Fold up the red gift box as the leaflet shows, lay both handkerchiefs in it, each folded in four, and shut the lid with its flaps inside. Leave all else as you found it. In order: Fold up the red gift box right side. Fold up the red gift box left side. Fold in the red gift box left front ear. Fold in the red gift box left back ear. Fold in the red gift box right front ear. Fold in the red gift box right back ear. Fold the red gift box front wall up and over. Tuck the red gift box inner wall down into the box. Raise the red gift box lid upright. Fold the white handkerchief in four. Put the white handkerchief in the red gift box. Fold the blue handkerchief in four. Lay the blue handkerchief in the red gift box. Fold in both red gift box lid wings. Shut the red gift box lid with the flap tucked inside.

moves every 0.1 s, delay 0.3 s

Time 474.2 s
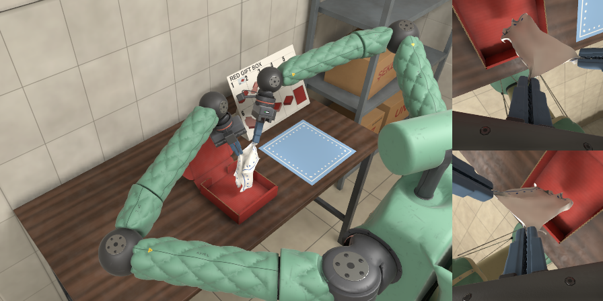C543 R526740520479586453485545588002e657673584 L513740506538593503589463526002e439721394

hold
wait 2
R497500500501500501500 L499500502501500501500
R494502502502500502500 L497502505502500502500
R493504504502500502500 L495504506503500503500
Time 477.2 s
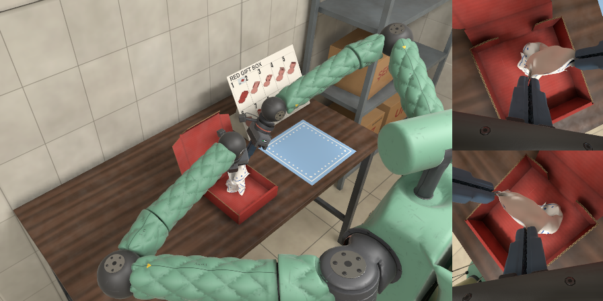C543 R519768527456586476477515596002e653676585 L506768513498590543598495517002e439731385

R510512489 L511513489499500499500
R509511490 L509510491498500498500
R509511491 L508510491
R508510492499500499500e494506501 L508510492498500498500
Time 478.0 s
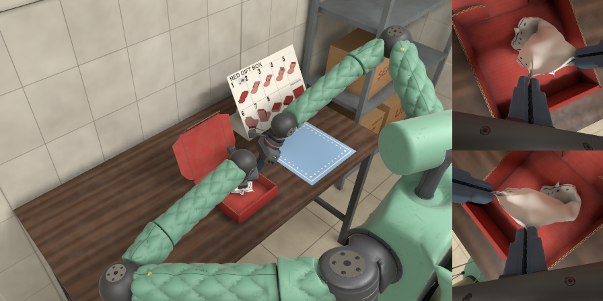C543 R526778519455586477477514596002e653679586 L513778505498590543598494517002e439737381

R502501498500500499500
hold
hold
hold
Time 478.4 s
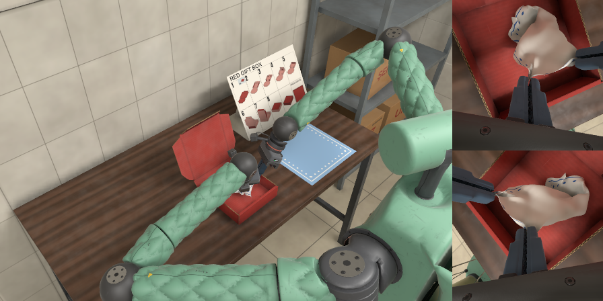C543 R528780517456586476477515596002e653681586 L515780503500591541598492517002e439739381

hold
hold
hold
hold
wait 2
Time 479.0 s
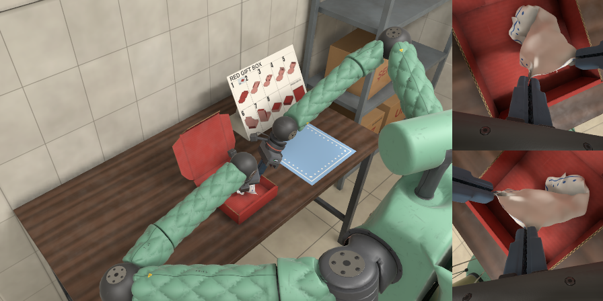C543 R528780517456587475477516596002e653680586 L515780503500591541598492517002e439739381

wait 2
R499492501 L499492501
R496485503 L497485504
R494479505 L495479506
R493477506e499493498 L493477507501500501500
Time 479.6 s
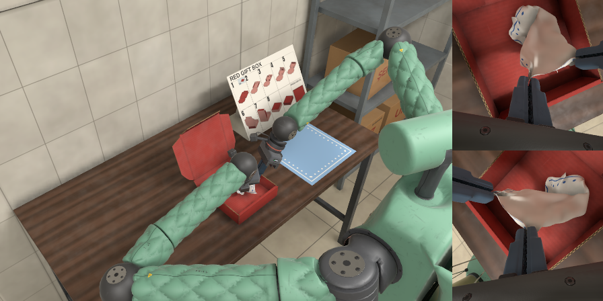C543 R528780517456587475477516596002e653680586 L515780503500591541598492517002e439739381

R492475509e500493498 L491476509
R490475511e499494498 L489475511
R487475513 L488474513501500501500
R486475514 L486475514
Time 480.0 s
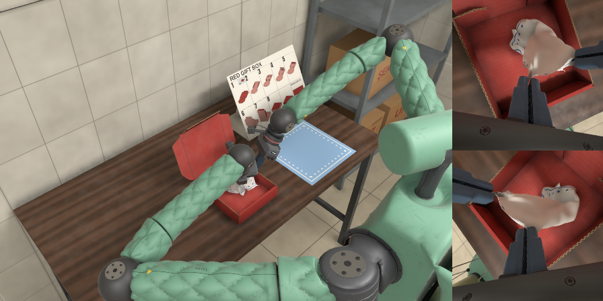C543 R526772520456587475477516596002e654678585 L512772506500591541598493517002e439735382

R484476516 L484476516501500501500
R483477516 L483477517
R483481517 L483480518501500501500
R483484517501500501500e489501500 L483483518
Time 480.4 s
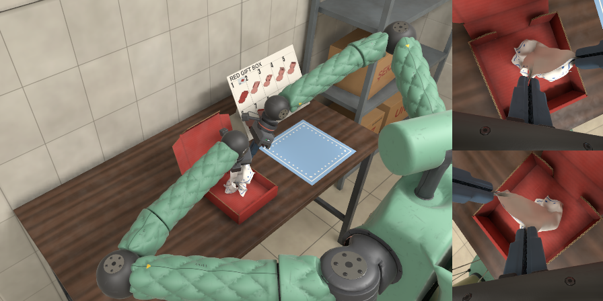C543 R520762525457587475477516596002e655674584 L507762512499591542598493517002e438730385

R483487517501500502500e488501500 L484487516501500501500
R484488516502500502500 L484489516502500502500
R486491514 L486492514
R488494511502500502500 L489494512502500502500
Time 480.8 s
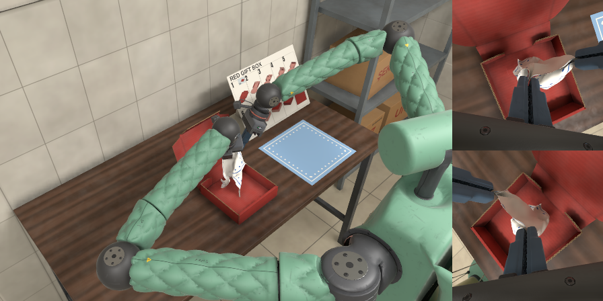C543 R513755533456587476477515596002e653674584 L499755519498590543598494517002e438726388

R493496507 L493495507
hold
hold
hold
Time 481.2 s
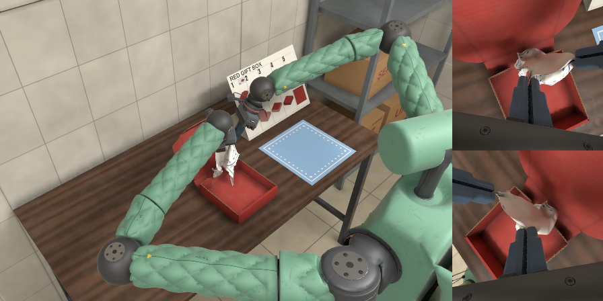C543 R507753539454586478476513596002e651673584 L494752525496589545599496516002e439724390

hold
hold
hold
hold
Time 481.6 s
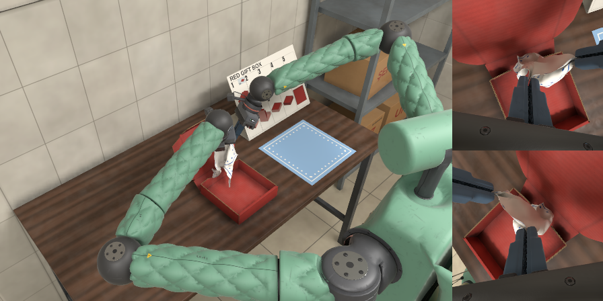C543 R507752539454586478476512596002e651673584 L493752525496589545599496517002e439724390

hold
hold
hold
hold
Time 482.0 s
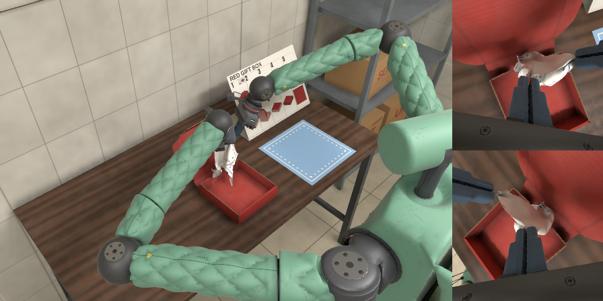C543 R507752539454586478476512596002e650673584 L493752525496589545599496517002e439724390

hold
hold
hold
hold
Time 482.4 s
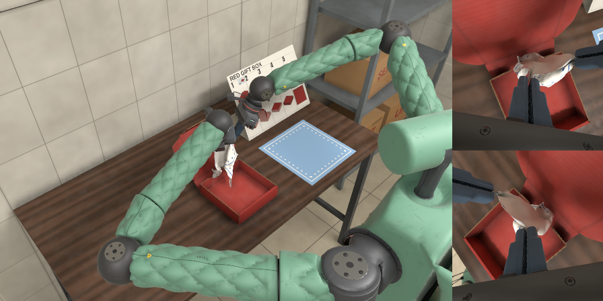C543 R507752539454586478476512596002e651673584 L493752525496589545599496517002e439724390

hold
hold
hold
hold
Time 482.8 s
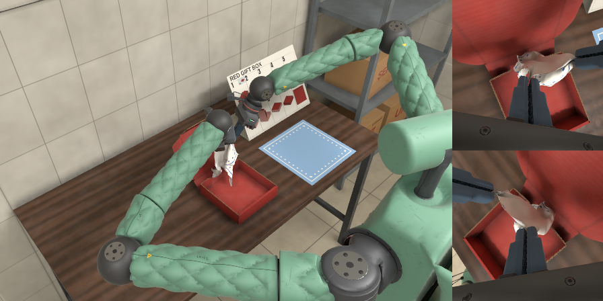C543 R507752539454586478476512596002e651673584 L493752525496589545599496517002e439724390

hold
hold
hold
hold
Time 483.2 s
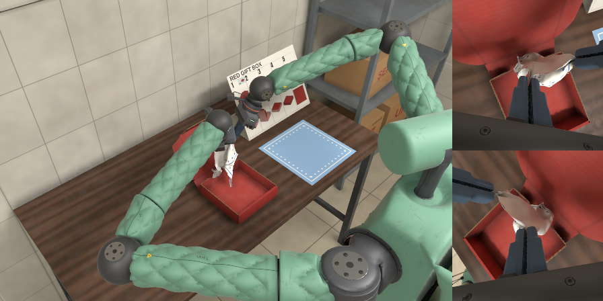C543 R507752539454586478476512596002e651673584 L493752525496589545599496517002e439724390

hold
hold
hold
hold
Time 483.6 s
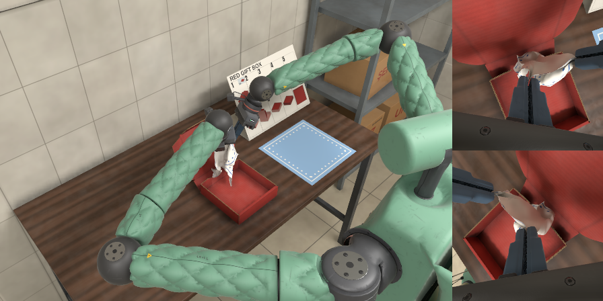C543 R507752539454586478476512596002e651673584 L493752525496589545599496517002e439724390

R503491495499500499500 L504491495499500499500
R506483490 L506483490
R508477486499500499500 L507477486499500499500
R507476484499500499500 L507477484499500499500
R504478483499500499500 L505479484499500499500
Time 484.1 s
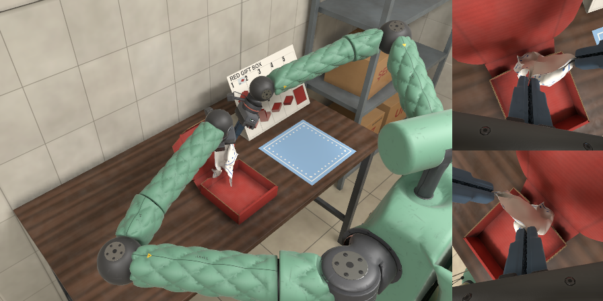C543 R507752538454586477476513596002e651673584 L494751525496589545599496517002e439724390

R502483482499500498500e490492496 L502482483498500499500e499492492
R498487480498499498500e485493496 L498486480498500498500e498493487
R494489476498498498500 L495489476497499497500
R489491472498497498500 L490491471497497497500
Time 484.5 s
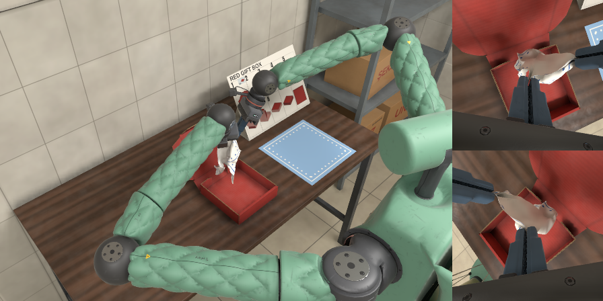C543 R509743533455586476477515596002e652669582 L496742519497590544598495517002e438720388

R485491468499497498500 L486491467497496497500
R480492465499496499500 L483492464497495496500
R477493464499495499500e458499493 L480493462496495496500
R475494464498494499500e456501492 L477494461496495496500
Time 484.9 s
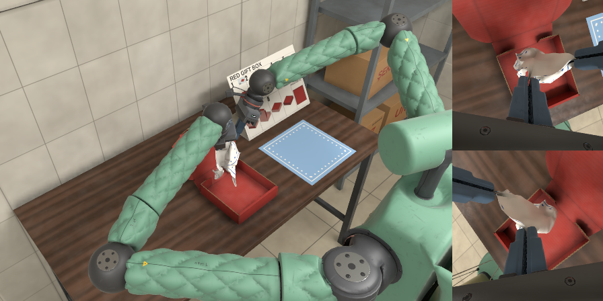C543 R507738524459587473475518595002e646665580 L494738510500592540598492519002e437717379

R473495465498494499500 L475495463497495497500
R473497468499495499500 L475497466498495498500
R473498470499496499500 L475498469498495498500
R473498472499496499500 L475498471499496499500e505501465
